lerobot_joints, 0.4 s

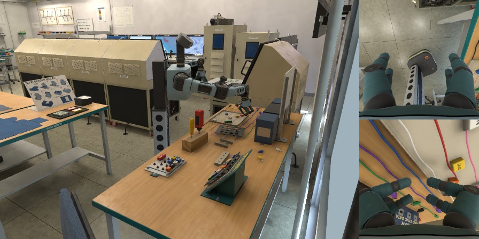R joints 77 3 -88 59 -108 74 119, 574 34 50, 19 9 -98, -46 89 -1, 24, tips 19 -20 109, 19 20 109, -19 20 109, -19 -20 109. L joints 99 133 -82 136 -84 104 -27, 202 473 195, 0 0 -100, 86 -50 0, 112, tips 19 66 131, 19 -66 131, -19 -66 131, -19 66 131. Torso joints 653. Base. Camera 212 -1859 703, -9 93 -35, 100 9 -1
{"right_j1.pos": 76.9, "right_j2.pos": 3.2, "right_j3.pos": -87.6, "right_j4.pos": 58.8, "right_j5.pos": -108.3, "right_j6.pos": 74.1, "right_j7.pos": 119.5, "right_grip.pos": 21, "right_thumb_x.pos": 18.6, "right_thumb_y.pos": -20.2, "right_thumb_z.pos": 109.0, "right_index_x.pos": 18.6, "right_index_y.pos": 19.9, "right_index_z.pos": 109.3, "right_middle_x.pos": -18.6, "right_middle_y.pos": 20.4, "right_middle_z.pos": 108.8, "right_ring_x.pos": -18.6, "right_ring_y.pos": -20.4, "right_ring_z.pos": 108.7, "left_j1.pos": 99.2, "left_j2.pos": 133.1, "left_j3.pos": -82.4, "left_j4.pos": 135.6, "left_j5.pos": -84.4, "left_j6.pos": 104.4, "left_j7.pos": -27.5, "left_grip.pos": 100, "left_thumb_x.pos": 18.6, "left_thumb_y.pos": 66.1, "left_thumb_z.pos": 131.1, "left_index_x.pos": 18.6, "left_index_y.pos": -66.1, "left_index_z.pos": 131.0, "left_middle_x.pos": -18.6, "left_middle_y.pos": -66.1, "left_middle_z.pos": 131.0, "left_ring_x.pos": -18.6, "left_ring_y.pos": 66.1, "left_ring_z.pos": 131.0, "t1.pos": 653.4, "forward.pos": 0.0, "left.pos": 0.0, "turn_left.pos": 0.0}

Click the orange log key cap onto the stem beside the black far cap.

{"right_j1.pos": 76.9, "right_j2.pos": 4.1, "right_j3.pos": -87.5, "right_j4.pos": 59.8, "right_j5.pos": -108.3, "right_j6.pos": 73.9, "right_j7.pos": 119.5, "right_grip.pos": 21, "right_thumb_x.pos": 18.6, "right_thumb_y.pos": -20.2, "right_thumb_z.pos": 108.9, "right_index_x.pos": 18.6, "right_index_y.pos": 19.4, "right_index_z.pos": 109.0, "right_middle_x.pos": -18.6, "right_middle_y.pos": 20.5, "right_middle_z.pos": 108.7, "right_ring_x.pos": -18.6, "right_ring_y.pos": -20.4, "right_ring_z.pos": 108.6, "left_j1.pos": 99.3, "left_j2.pos": 133.0, "left_j3.pos": -81.9, "left_j4.pos": 136.5, "left_j5.pos": -84.0, "left_j6.pos": 104.8, "left_j7.pos": -26.5, "left_grip.pos": 100, "left_thumb_x.pos": 18.6, "left_thumb_y.pos": 66.1, "left_thumb_z.pos": 131.0, "left_index_x.pos": 18.6, "left_index_y.pos": -66.1, "left_index_z.pos": 131.0, "left_middle_x.pos": -18.6, "left_middle_y.pos": -66.1, "left_middle_z.pos": 131.0, "left_ring_x.pos": -18.6, "left_ring_y.pos": 66.1, "left_ring_z.pos": 131.0, "t1.pos": 653.4, "forward.pos": 4.1, "left.pos": 60.0, "turn_left.pos": 5.1}
